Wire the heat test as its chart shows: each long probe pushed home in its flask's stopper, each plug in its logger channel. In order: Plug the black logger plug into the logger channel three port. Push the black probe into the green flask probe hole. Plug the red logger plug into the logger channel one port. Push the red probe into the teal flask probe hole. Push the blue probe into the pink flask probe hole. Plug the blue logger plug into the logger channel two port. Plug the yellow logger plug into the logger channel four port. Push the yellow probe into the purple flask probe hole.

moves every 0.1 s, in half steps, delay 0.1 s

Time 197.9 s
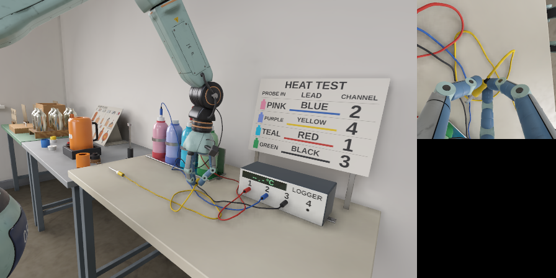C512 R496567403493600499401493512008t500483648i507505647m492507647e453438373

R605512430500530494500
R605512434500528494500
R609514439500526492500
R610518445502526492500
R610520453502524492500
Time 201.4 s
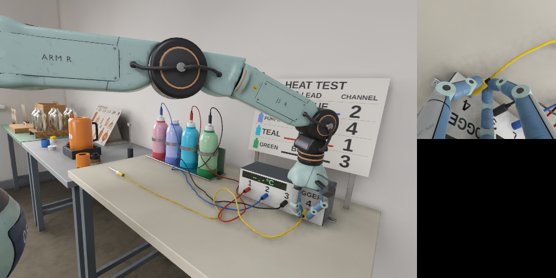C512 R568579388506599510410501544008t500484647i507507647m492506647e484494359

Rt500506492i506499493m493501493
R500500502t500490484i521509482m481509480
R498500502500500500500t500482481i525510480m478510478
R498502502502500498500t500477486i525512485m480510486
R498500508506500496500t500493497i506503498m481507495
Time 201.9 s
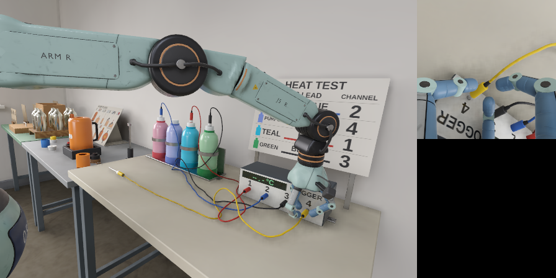C512 R568580386506599510410501544034t500473631i525513630m485513626e484493358

R496504510512496497500t500504503i495498504m484505501
R494510506516492495500t500508504m486503503
R492514498518492495500i493497503m489500504
R490514492518492495500m494498505
R492510492514494495500t500501500m506495505
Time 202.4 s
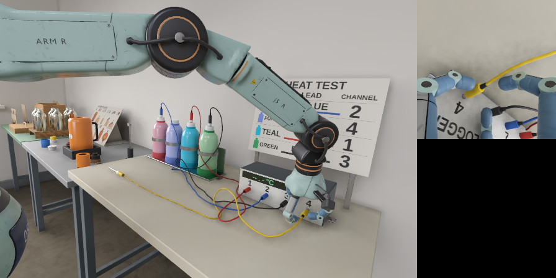C512 R566582387510596525407500538045t500473633i524513632m467518628e484484355

R496504494508496496500m510495504
Rm511496503
R500502500502500500500m507498501
hold
hold
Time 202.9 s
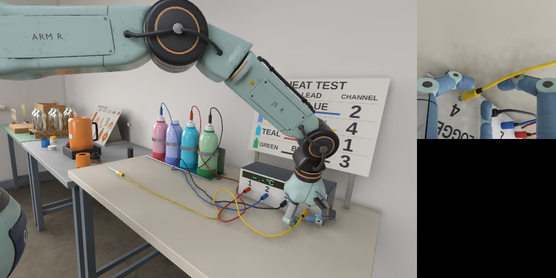C512 R566583386512594531406500535037t500474633i522513633m477513633e484481353

R502500494t500505500i495497500m505497500
R504500490t500511500i490494500m510494500
R504500492i490494500m510494500
Rt500510500i494496500m509495500
R502500500498498500500t500502500i495497500
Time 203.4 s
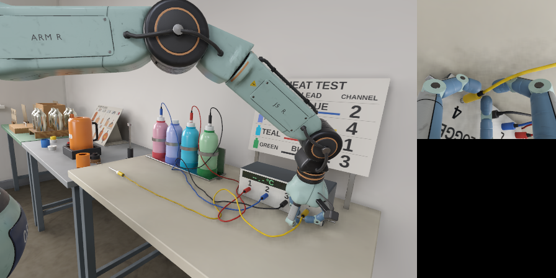C512 R566583385512594531406500535017t500484633i514508633m486508633e484482352

R502500502t500502500
R502500504500500500500t500500499i496498498m503498498
R504500504t500506495i490494492m509495493
R508500508t500508494i487493490m512493491
R510498510t500506497i491495494m507495495
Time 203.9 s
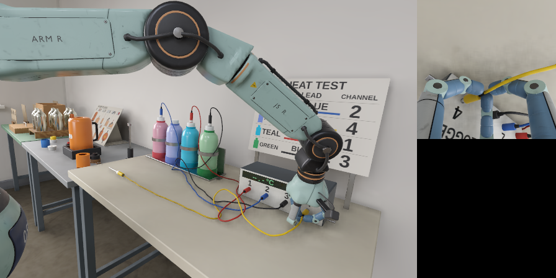C512 R567583385511595530406500535005t500488631i509505631m493505630e484483352

R509498512t500505498m505495496
R511498517i493496496m505494496
R513498519
R515498521i494495496m504494497
R517496523t500502499i495496497m503495498
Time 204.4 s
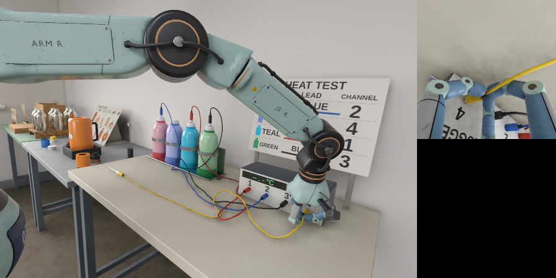C512 R568584386511595531406500535002t500490630i508505630m495507630e485486353

R515498521t500502500i496497499m502495499
R511498517t500501500i497498499m501496500
R511496517t500500501i498498500m500496500
Rm499496500
Rt500499501i498498499
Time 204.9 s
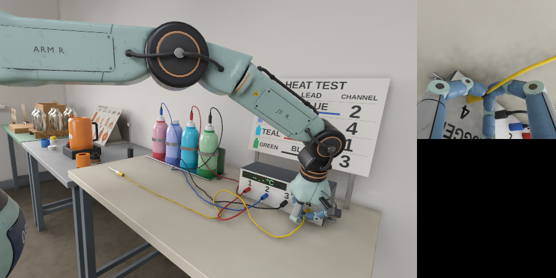C512 R570583388511595530406499535004t500491631i509507632m495508631e485490353

Ri498498499
Ri499498500m498496501
R507498514t500498502m499498501
R502498506500500500500t500495502i502499500m495499501
R496498496t500489502i507503499m490503501
R494498492t500486502i511505499m486505501
R492494490t500488502i511505499m486504501
